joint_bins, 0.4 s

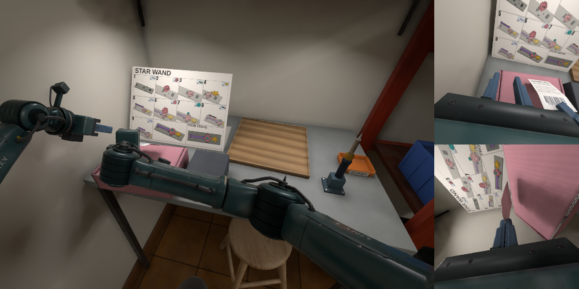R joints 59 -14 -71 71 -6 -72 -11, 583 185 980, 89 19 -42, -45 13 -89, 0. L joints 47 39 -25 86 -127 66 -2, 658 291 993, 72 -26 -64, -35 -94 -1, 30. Torso joints 386. Base. Head -6 38. Camera 115 -9 1327, 78 -8 -62, -11 -99 0

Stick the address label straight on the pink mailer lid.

128 126 128 125 129 129 127 1 128 128 128 128 128 128 128 70 128 128 128 128 128 128
